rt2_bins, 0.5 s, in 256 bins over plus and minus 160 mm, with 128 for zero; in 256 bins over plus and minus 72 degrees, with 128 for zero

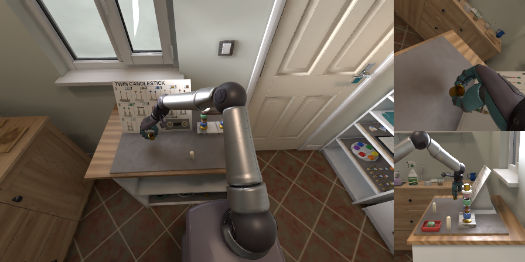R 538 364 72, 0 0 -100, -15 99 0, 22, tips 15 29 124, 24 66 125, 5 65 124, -10 41 57, -21 40 52. Base. Head -4 52. Camera 19 150 753, 62 -5 -78, -7 -100 0

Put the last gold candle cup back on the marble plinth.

0 148 48 187 128 128 147 235 128 128 128 128 128 128 129 129 129 128 129 127 127 129 127 128 128 128 128 128
